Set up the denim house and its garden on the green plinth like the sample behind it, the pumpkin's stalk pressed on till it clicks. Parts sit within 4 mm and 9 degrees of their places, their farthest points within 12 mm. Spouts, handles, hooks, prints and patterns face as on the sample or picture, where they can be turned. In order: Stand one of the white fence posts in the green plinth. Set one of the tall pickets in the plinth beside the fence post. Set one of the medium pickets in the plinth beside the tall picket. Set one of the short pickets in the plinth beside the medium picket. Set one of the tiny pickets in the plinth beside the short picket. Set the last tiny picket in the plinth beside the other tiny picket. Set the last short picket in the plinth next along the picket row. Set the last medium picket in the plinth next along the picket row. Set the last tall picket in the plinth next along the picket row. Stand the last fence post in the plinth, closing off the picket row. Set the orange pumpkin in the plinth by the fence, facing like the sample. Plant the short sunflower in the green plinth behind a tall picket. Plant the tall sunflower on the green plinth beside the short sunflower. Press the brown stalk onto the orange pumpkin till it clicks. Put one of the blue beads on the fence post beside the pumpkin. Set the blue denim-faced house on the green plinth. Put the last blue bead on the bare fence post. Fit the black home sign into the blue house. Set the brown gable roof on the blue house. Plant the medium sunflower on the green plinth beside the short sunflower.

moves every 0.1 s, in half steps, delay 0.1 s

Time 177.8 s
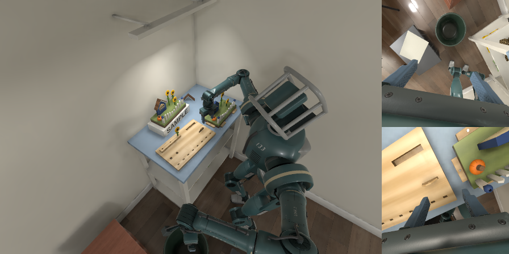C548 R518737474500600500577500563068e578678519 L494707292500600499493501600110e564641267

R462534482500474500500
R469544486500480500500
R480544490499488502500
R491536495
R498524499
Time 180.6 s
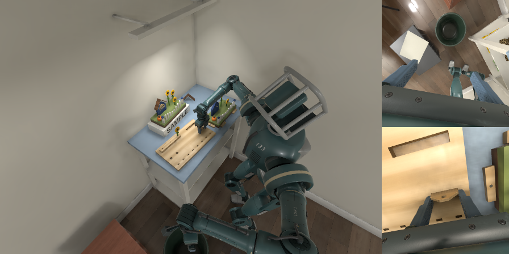C548 R511756470501600500567500575053e568685517 L494707292500600499493501600110e564641267

R515432505
R534428513
R554434523500498500500
R571448535500496500500
R578464545501496498500e604458501
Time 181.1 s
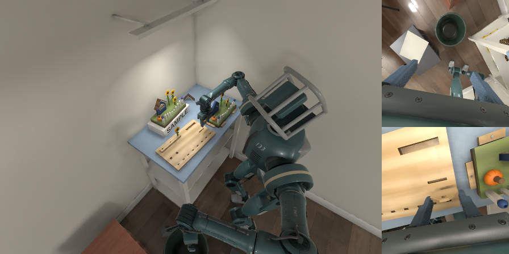C548 R520739474500600500566500575053e583676520 L494707292500600500493501600110e564641267

R578478558501496498500e614458489
R573488569500496500500e622458479
R566494579500496500500e609464471
R556496582500496500500
R544498581501496498500
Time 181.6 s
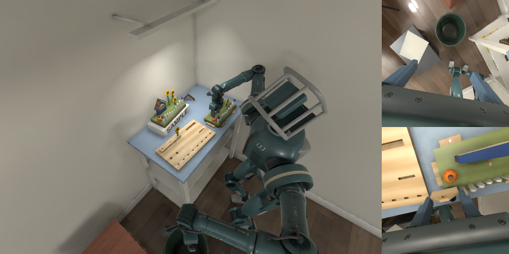C548 R539734492500600500563500578053e612666514 L494706292500600500493500600110e564641267

R533502575
R521512561500498500500
R513522546
R506524527
R501520511
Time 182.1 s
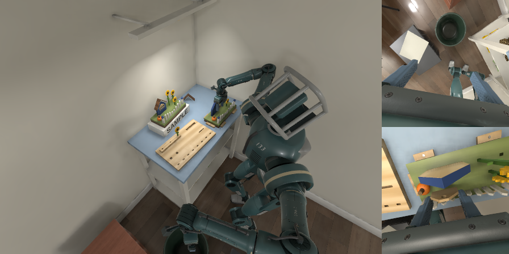C548 R546737508500600499561500579053e619663510 L494707292500600499493501600110e564641267

R499512502
hold
hold
hold
R498500499
R496500501499498497500
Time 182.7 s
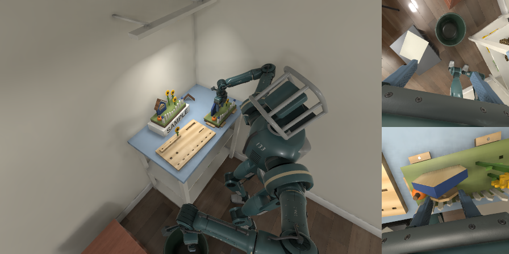C548 R546739509500600500561500579053e619663510 L494707292500600499492501600110e564641267

R495500503
R492500504497500497500
R492500504
R492502506
R491502508
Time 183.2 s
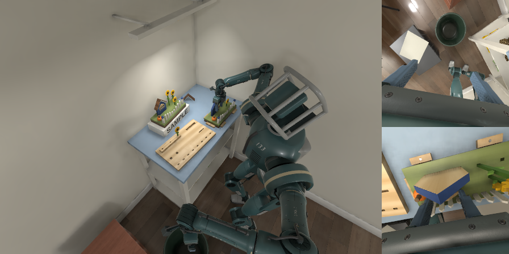C548 R544739510502600498561500579053e616664512 L494707292500600499493501600110e564641267

R491502508e494510505
R492502506
R490502505
R489502507
R494504506
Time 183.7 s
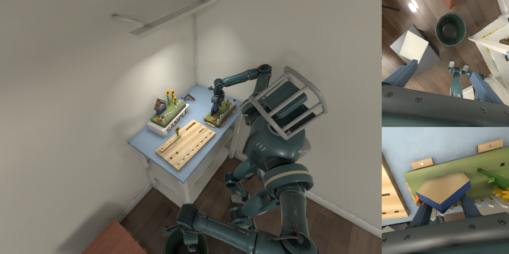C548 R542740512502600498561500579053e614666513 L494707292500600500492501600110e564641267

R497506503
hold
hold
hold
R500500500500500500510
hold
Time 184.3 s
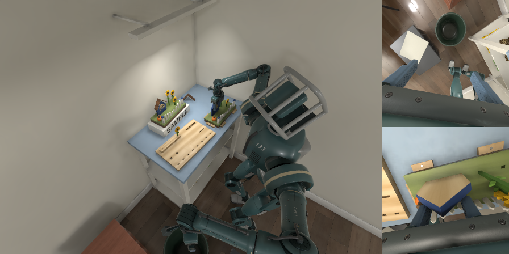C548 R541740512502600498561500579053e613666513 L494707292500600499493501600110e564641267

hold
hold
R503494499
R508482496
R508478494
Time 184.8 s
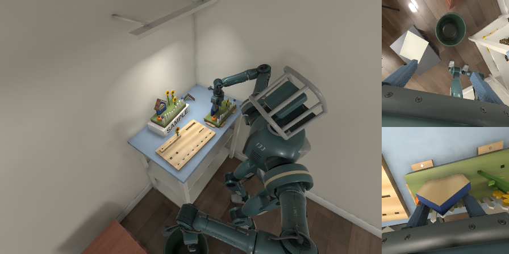C548 R542739512502600498561500579063e614666513 L494707292500600499493501600110e564641267

R506486495
hold
hold
R500482500500500500481
R500458500
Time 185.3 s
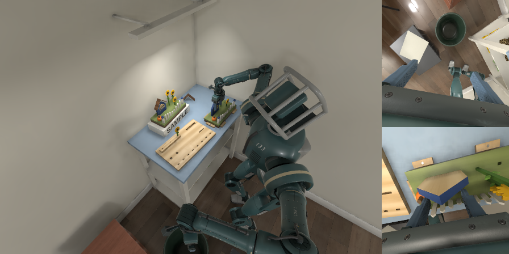C548 R543736511502600498561500579061e615665512 L494707292500600499493501600110e564641267

R500428500
R497408503501502498500e504502499
R493416508499508497500
R486440512497516497500
R482464517497522497500
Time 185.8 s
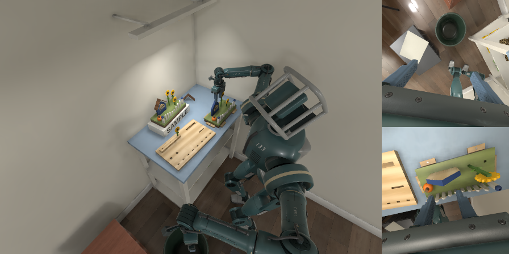C548 R541716513503600497566500575044e615665512 L494707292500600499493501600110e564641267

R482478517497524497500
R481488519497526495500
R479494521495528494500
R476500522495532496500
R473502525494536498500
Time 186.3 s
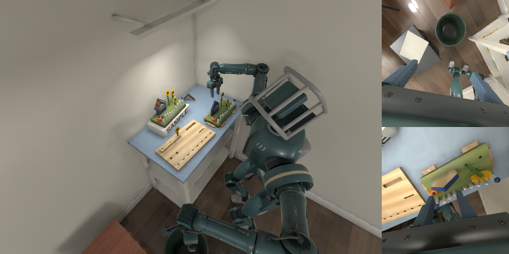C548 R536713518506600492583500556044e607665515 L494707292500600499493501600110e564641267

R471506527494538498500
R471510527495538496500
R471512525493538496500
R471512525492538498500
R471514527494538500500
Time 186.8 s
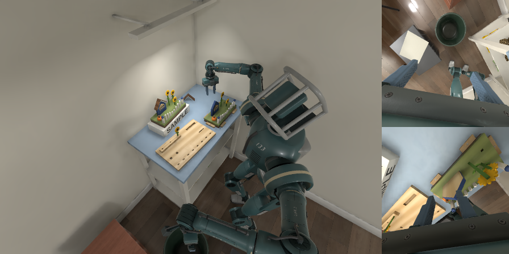C548 R528715525505599484597499523044e599667517 L494707292500600499493501600110e564641267

R471516527494536500500
R469516526494536500500
R469518526494538500500
R469518526493538502500
R471516527493538502500
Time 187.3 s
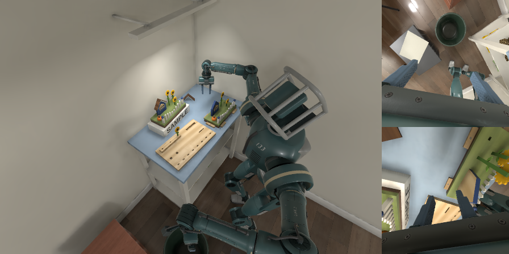C548 R520720532497597477599500488044e592670519 L494707292500600500493501600110e564641267

R469516526493538502500
R468516528493538502500
R468516528493536502500
R468516528492536504500
R468518528494538505500
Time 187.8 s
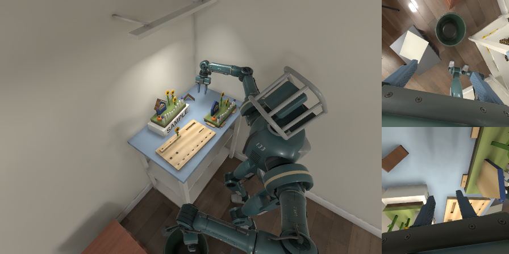C548 R511724540487595473589500455044e585673519 L494707292500600500492501600110e564641267

R468516528494538505500
R468516528494538505500
R468516530494538505500
R468516530496538505500
R468516530496538507500
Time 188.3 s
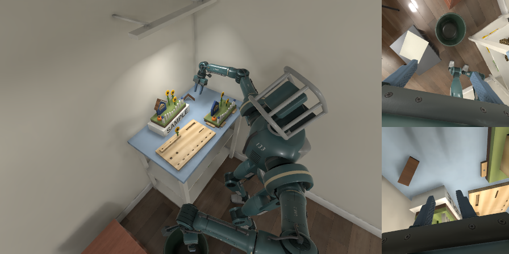C548 R503729547473593476567500426044e580676519 L494707292500600499493501600110e564641267

R468516530496538507500
R470516530496536505500
R468516530496536505500
R470514530498536508500
R470514528498536508500
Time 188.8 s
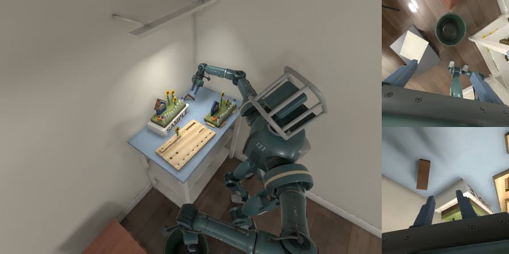C548 R494733555461591484538500408044e576679519 L494707292500600499493501600110e564641267

R475514528498534506500
R475514526500530506500
R478514525500528506500
R481514521498526506500
R481514519499524504500
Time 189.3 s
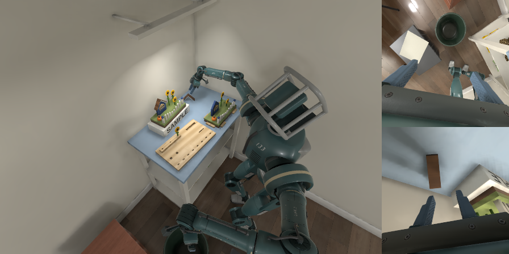C548 R488737562453588495511500401044e573682519 L494707292500600499493501600110e564641267

R482514517501520504500
R485514516501516504500
R490518514501512503500
R491520510
R496514505500502500500
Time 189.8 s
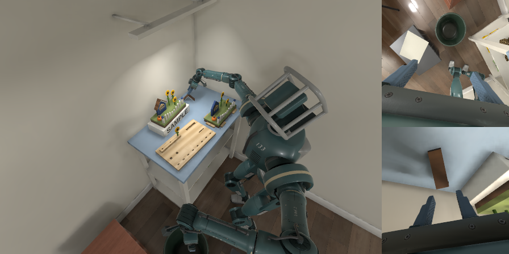C548 R484742566450587502497500400044e569684518 L494707292500600499493501600110e564641267

hold
hold
hold
R498512499
R500524500
R500536500
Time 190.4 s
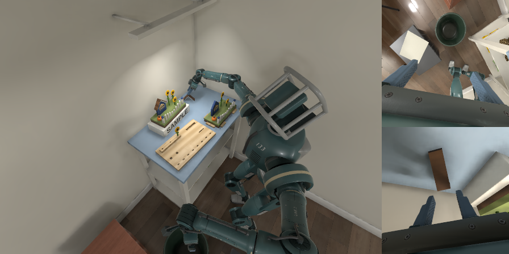C548 R484744566450587502497500400044e568685518 L494707292500600500493501600110e564641267

R499538502
R499536502
R500532500
R500524500
R498514499
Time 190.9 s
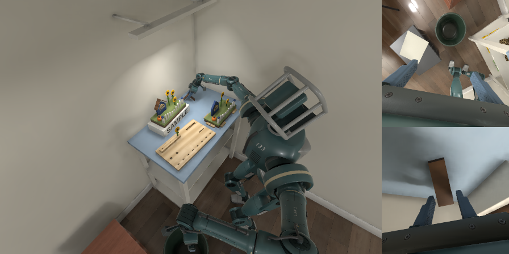C548 R484753567450587502497500400044e566689517 L494707292500600499493501600110e564641267

R500508500
hold
hold
R500498500500500500460
R500498500500500500460
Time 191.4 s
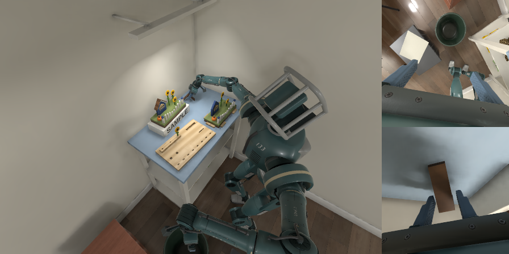C548 R484755567450587502497500400044e566689517 L494707292500600499492501600110e564641267

R500500500500500500460
R500500500500500500465
hold
hold
R500498500
R500482500
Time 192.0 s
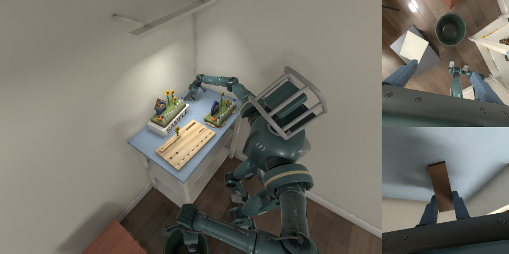C548 R484754567450587502497500400029e566689517 L494707292500600499493501600110e564641267

R501462498
R506434487498498499500
R512412474498492499500
R524410455500484500500
R536420438501476498500
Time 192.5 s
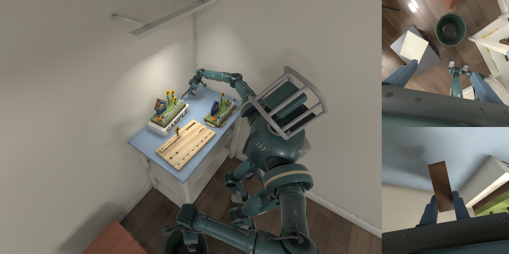C548 R487737561450587499503500400029e575680519 L494707292500600499492501600110e564641267

R547432424499470497500e574458506
R553442418497466497500e571466499
R560454416497462497500
R567460418499460496500
R573460420499462497500
